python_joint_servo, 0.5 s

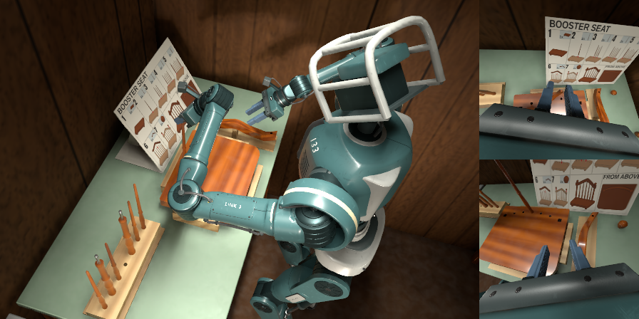R joints 8 80 -38 133 -143 32 34, 404 -238 181, 63 40 -67, 53 -85 0, 40. L joints 75 12 -73 97 -142 93 69, 549 -20 304, 64 -5 -76, -8 -100 0, 22. Torso joints 446. Base. Camera 35 763 1302, 22 -57 -79, -89 -44 7
right.servo_j([0.148, 1.401, -0.657, 2.323, -2.496, 0.566, 0.600])
right.gripper.move(0.040)
left.servo_j([1.308, 0.209, -1.266, 1.689, -2.484, 1.623, 1.210])
left.gripper.move(0.022)
torso.move(0.446)
base.move(0.000, 0.000, 0.000)

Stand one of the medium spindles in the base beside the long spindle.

right.servo_j([0.147, 1.397, -0.658, 2.322, -2.498, 0.567, 0.599])
left.servo_j([1.400, 0.228, -1.235, 1.747, -2.386, 1.708, 1.232])
left.gripper.move(0.040)
torso.move(0.447)
